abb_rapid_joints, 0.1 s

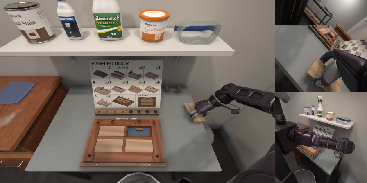R joints 78 74 -113 72 139 -65 -114, 381 -402 57, 0 0 -100, 2 100 0, 54, tips 13 6 104, 20 73 105, 6 73 105, -8 34 49, -18 33 44. Torso joints 700. Base. Camera 128 -18 620, 66 -11 -74, -17 -98 0
MoveAbsJ [78.4,74.3,-113.4,72.1,139.4,-65.3,-113.9], vmax, fine, tool0;
g_MoveTo 54.4;
Set_thumb [12.9,6.2,104.4];
Set_index [19.9,73.2,105.4];
Set_middle [5.5,73.2,105.1];
Set_ring [-8.1,33.6,49.3];
Set_little [-17.8,32.9,44.3];
Set_torso [700.0];
Set_base [0.0,0.0,0.0];

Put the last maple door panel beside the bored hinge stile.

MoveAbsJ [82.5,73.6,-112.1,82.8,131.4,-68.8,-110.9], vmax, fine, tool0;
g_MoveTo 39.4;
Set_thumb [13.1,17.4,103.7];
Set_index [19.0,67.7,105.4];
Set_middle [5.5,68.0,104.2];
Set_ring [-8.1,34.6,47.3];
Set_little [-17.8,33.9,43.3];
Set_base [-0.1,0.1,0.0];
